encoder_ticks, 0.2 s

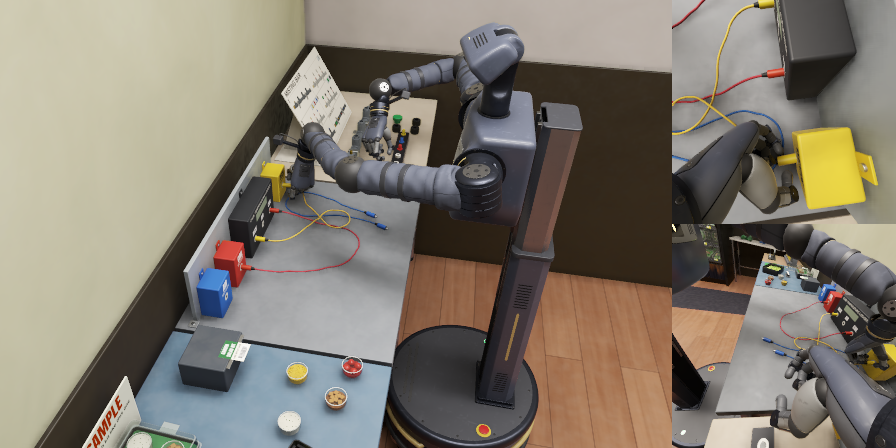R joints 61 81 -69 120 122 -65 -32, 338 -239 979, -38 15 -91, 37 93 0, 14, tips 17 26 107, 17 68 107, 6 44 74, -10 40 66, -21 39 60. L joints 79 -14 -92 45 -114 78 1, 638 -138 898, 49 -48 -72, 21 -74 64, 14, tips 18 -26 107, 17 -68 108, 7 -43 73, -10 -40 65, -21 -39 59. Torso joints 704. Base. Camera 144 1410 1985, 17 -77 -61, -98 -21 0
2746,2970,1259,3419,3438,1303,1686,14,17,26,107,17,68,107,6,44,74,-10,40,66,-21,39,60,2947,1892,999,2564,755,2941,2056,14,18,-26,107,17,-68,108,7,-43,73,-10,-40,65,-21,-39,59,704,0,0,2048

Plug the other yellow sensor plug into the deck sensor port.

2746,2970,1259,3419,3438,1304,1686,14,17,27,106,17,68,107,6,44,74,-10,40,66,-20,39,60,2948,1895,999,2572,756,2943,2059,14,18,-27,107,18,-67,108,7,-43,74,-10,-40,70,-21,-39,60,704,0,0,2048
